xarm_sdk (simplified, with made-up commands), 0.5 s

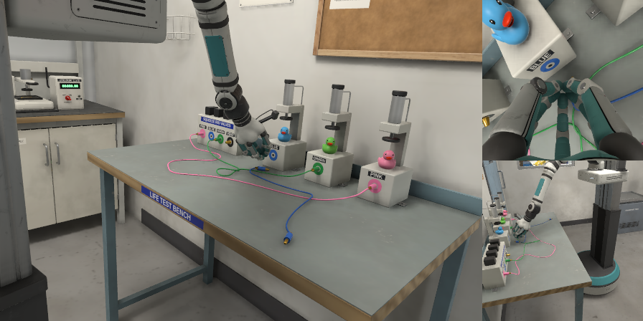R 798 130 64, 61 -14 -78, -76 17 -62, 9, tips 0 -12 147, 11 -3 146, 8 11 146, -7 10 146, -11 -4 146. Base. Camera -188 -505 358, 78 57 -27, 60 -80 7
arm.set_servo_cartesian([797.9, 130.0, 63.5, -141.6, -0.2, -102.7])
arm.set_gripper_position(51)
arm.move_thumb(0.0, -12.5, 146.6)
arm.move_index(10.5, -3.3, 146.0)
arm.move_middle(7.6, 10.8, 146.5)
arm.move_ring(-7.2, 10.2, 146.4)
arm.move_little(-11.5, -3.7, 146.4)
base.move(0.0, 0.0, 0.0)

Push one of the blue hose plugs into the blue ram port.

arm.set_servo_cartesian([797.4, 128.0, 64.0, -141.5, -0.1, -102.8])
arm.set_gripper_position(35)
arm.move_thumb(0.0, -11.1, 146.6)
arm.move_index(10.6, -3.2, 147.0)
arm.move_middle(6.6, 9.3, 146.5)
arm.move_ring(-7.2, 8.8, 146.7)
arm.move_little(-10.2, -3.7, 146.5)
base.move(0.1, 0.0, 0.0)
